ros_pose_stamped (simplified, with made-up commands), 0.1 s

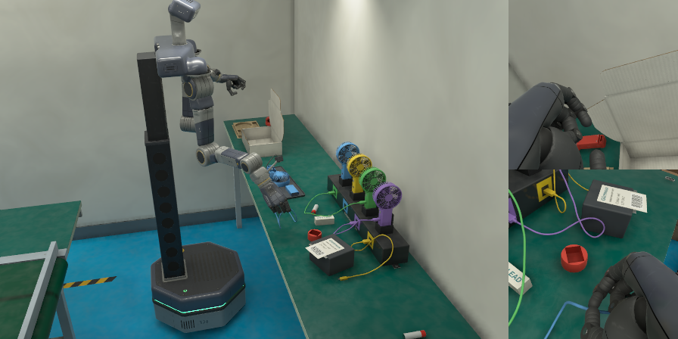R 356 -581 83, 42 15 -89, 18 -98 -8, 0, tips 18 39 107, 19 51 108, 6 45 63, -10 43 56, -22 42 51. L 351 349 305, 44 -16 -88, -87 -34 -36, 17, tips 17 -25 106, 17 -70 108, 6 -44 74, -10 -41 66, -21 -39 60. Base. Camera -84 -2174 1051, 17 89 -43, 98 -21 -4
right_pose: {position: {x: 0.3557, y: -0.5809, z: 0.0831}, orientation: {x: -0.970, y: -0.077, z: -0.223, w: 0.057}}
right_gripper: {position: 0.0000}
right_thumb: {thumb_x: 0.0177, thumb_y: 0.0387, thumb_z: 0.1065}
right_index: {index_x: 0.0191, index_y: 0.0514, index_z: 0.1083}
right_middle: {middle_x: 0.0063, middle_y: 0.0451, middle_z: 0.0627}
right_ring: {ring_x: -0.0099, ring_y: 0.0427, ring_z: 0.0560}
right_little: {little_x: -0.0221, little_y: 0.0416, little_z: 0.0510}
left_pose: {position: {x: 0.3510, y: 0.3488, z: 0.3049}, orientation: {x: -0.786, y: 0.569, z: -0.231, w: 0.064}}
left_gripper: {position: 0.0170}
left_thumb: {thumb_x: 0.0166, thumb_y: -0.0245, thumb_z: 0.1063}
left_index: {index_x: 0.0169, index_y: -0.0695, index_z: 0.1075}
left_middle: {middle_x: 0.0065, middle_y: -0.0435, middle_z: 0.0743}
left_ring: {ring_x: -0.0097, ring_y: -0.0405, ring_z: 0.0665}
left_little: {little_x: -0.0211, little_y: -0.0389, little_z: 0.0598}
base: {forward: 0.0000, left: 0.0000, turn_left: 0.000}

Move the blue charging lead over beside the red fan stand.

right_pose: {position: {x: 0.3555, y: -0.6087, z: 0.0551}, orientation: {x: -0.974, y: -0.067, z: -0.211, w: 0.043}}
right_gripper: {position: 0.0003}
right_thumb: {thumb_x: 0.0182, thumb_y: 0.0456, thumb_z: 0.1026}
right_index: {index_x: 0.0201, index_y: 0.0443, index_z: 0.1034}
right_middle: {middle_x: 0.0062, middle_y: 0.0452, middle_z: 0.0627}
right_ring: {ring_x: -0.0098, ring_y: 0.0431, ring_z: 0.0562}
right_little: {little_x: -0.0214, little_y: 0.0418, little_z: 0.0516}
left_pose: {position: {x: 0.3511, y: 0.3486, z: 0.3049}, orientation: {x: -0.787, y: 0.569, z: -0.231, w: 0.063}}
left_gripper: {position: 0.0168}
left_thumb: {thumb_x: 0.0168, thumb_y: -0.0246, thumb_z: 0.1063}
left_index: {index_x: 0.0168, index_y: -0.0698, index_z: 0.1080}
left_middle: {middle_x: 0.0065, middle_y: -0.0438, middle_z: 0.0742}
left_ring: {ring_x: -0.0098, ring_y: -0.0402, ring_z: 0.0658}
left_little: {little_x: -0.0213, little_y: -0.0393, little_z: 0.0595}
